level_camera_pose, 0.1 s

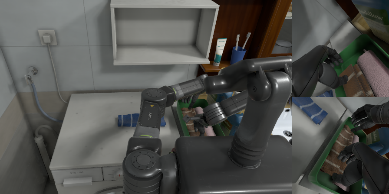R 268 711 725, 10 99 -3, -8 3 100, 41, tips 15 19 124, 21 75 125, 4 75 126, -12 75 122, -28 76 109. L 254 709 946, -15 99 -1, 8 0 -100, 37, tips 15 -21 124, 21 -73 125, 4 -72 125, -12 -73 122, -28 -74 109. Base. Camera 786, 2 58 82, 100 -3 0
R567678431510599497492503600041t500500500i500500500m500500500r500500500l500500500 L563677486485599499508500400037t500500500i500500500m500500500r500500500l500500500 B500500500

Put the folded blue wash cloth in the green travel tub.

R567673431508600498491503600040i500501500r499501500 L563672486487599499509500400037t500501500i500499500
